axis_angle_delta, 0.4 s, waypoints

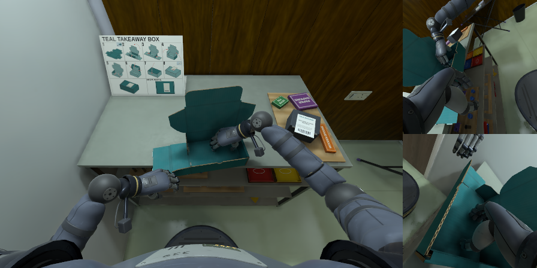R 491 -98 817, 13 1 -99, -4 100 1, 61, tips 14 9 124, 19 87 125, 4 84 125, -13 85 122, -27 87 109. L 297 123 840, 6 -12 -99, -43 89 -14, 41, tips 15 -19 125, 21 -74 126, 4 -74 125, -13 -75 122, -28 -77 109. Base. Head 0 54. Camera 120 1 1438, 59 0 -81, 0 -100 0

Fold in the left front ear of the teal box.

right position: -0.1 -0.3 -1.1; rotation: -0.65 0.67 0.37 0.8; gripper: 5.8; thumb: 0.0 0.2 0.1; index: 0.1 -0.3 0.1; middle: 0.0 -0.1 0.0; ring: 0.0 0.0 0.0; little: 0.0 0.0 0.0
left position: 4.8 -1.1 -1.5; rotation: 0.73 0.40 -0.56 4.5; gripper: 4.1; thumb: 0.0 0.0 0.0; index: 0.0 0.0 0.0; middle: 0.0 0.0 0.0; ring: 0.0 0.0 0.0; little: 0.0 0.1 0.0
base: 0.0 0.0 0.0
